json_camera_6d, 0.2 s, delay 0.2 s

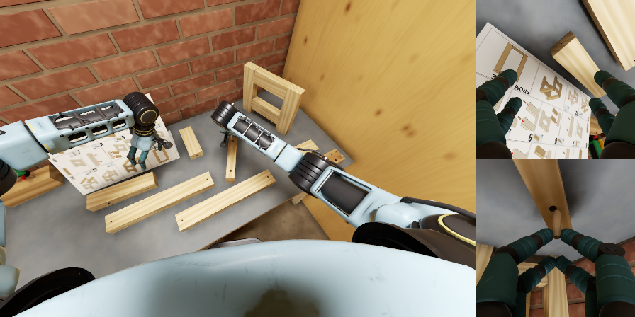R -22 -123 733, 9 5 99, -96 -28 10, 5, tips 18 -9 132, 19 12 131, -19 6 130, -19 -7 130. L -338 -14 618, -34 55 76, -27 72 -64, 84, tips 18 50 131, 19 -50 131, -19 -50 131, -19 50 131. Base. Camera 1448, 0 -51 -86
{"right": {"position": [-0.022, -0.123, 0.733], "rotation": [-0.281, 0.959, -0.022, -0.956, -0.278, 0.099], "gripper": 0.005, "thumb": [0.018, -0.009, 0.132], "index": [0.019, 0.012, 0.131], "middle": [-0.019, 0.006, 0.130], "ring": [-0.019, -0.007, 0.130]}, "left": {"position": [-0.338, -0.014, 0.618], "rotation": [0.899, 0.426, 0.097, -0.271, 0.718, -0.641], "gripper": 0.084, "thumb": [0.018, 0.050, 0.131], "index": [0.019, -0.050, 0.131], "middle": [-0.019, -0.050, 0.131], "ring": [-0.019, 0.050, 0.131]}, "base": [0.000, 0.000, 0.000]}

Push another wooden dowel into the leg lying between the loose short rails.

{"right": {"position": [-0.021, -0.124, 0.734], "rotation": [-0.282, 0.959, -0.023, -0.955, -0.278, 0.098], "gripper": 0.000, "thumb": [0.018, -0.005, 0.130], "index": [0.021, 0.005, 0.129], "middle": [-0.019, 0.003, 0.129], "ring": [-0.019, -0.004, 0.129]}, "left": {"position": [-0.338, -0.014, 0.618], "rotation": [0.899, 0.426, 0.098, -0.271, 0.718, -0.642], "gripper": 0.084, "thumb": [0.018, 0.050, 0.131], "index": [0.019, -0.050, 0.131], "middle": [-0.019, -0.050, 0.131], "ring": [-0.019, 0.050, 0.131]}, "base": [0.000, 0.000, 0.000]}
